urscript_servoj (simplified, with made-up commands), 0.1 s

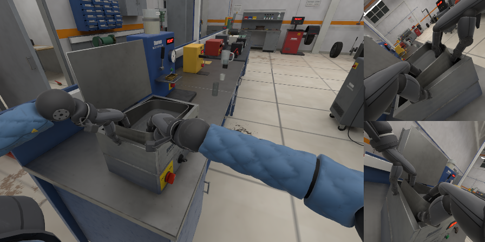R joints 90 -22 -93 67 48 -31 61, 409 381 229, 3 49 -87, 52 74 43, 12, tips 17 33 123, 25 64 124, 6 58 125, -14 60 121. L joints 132 118 -113 136 -115 69 -152, 360 482 217, 15 1 -99, -98 -12 -15, 19, tips 19 -31 125, 25 -67 127, 6 -66 127, -15 -72 123. Torso joints 420. Head 36 32. Camera 115 59 565, 69 49 -54, 58 -81 0
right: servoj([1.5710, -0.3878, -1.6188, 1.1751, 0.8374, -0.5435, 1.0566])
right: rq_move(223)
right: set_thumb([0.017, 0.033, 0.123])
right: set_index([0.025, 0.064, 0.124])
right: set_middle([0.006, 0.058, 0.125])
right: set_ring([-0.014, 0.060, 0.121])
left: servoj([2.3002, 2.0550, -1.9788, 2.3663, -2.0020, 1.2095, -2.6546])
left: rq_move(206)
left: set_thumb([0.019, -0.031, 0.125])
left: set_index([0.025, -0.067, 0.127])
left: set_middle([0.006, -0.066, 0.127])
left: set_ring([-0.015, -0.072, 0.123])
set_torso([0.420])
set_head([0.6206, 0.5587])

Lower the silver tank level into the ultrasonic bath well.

right: servoj([1.5574, -0.3713, -1.6043, 1.2017, 0.7771, -0.5595, 1.1036])
right: rq_move(255)
right: set_thumb([0.023, 0.065, 0.109])
right: set_index([0.025, 0.050, 0.120])
right: set_middle([0.006, 0.044, 0.117])
right: set_ring([-0.014, 0.053, 0.118])
left: servoj([2.3006, 2.0647, -1.9754, 2.3867, -2.0224, 1.2156, -2.6343])
left: rq_move(244)
left: set_thumb([0.023, -0.062, 0.113])
left: set_index([0.024, -0.054, 0.124])
left: set_middle([0.006, -0.052, 0.121])
left: set_ring([-0.013, -0.054, 0.117])
set_head([0.6216, 0.5601])
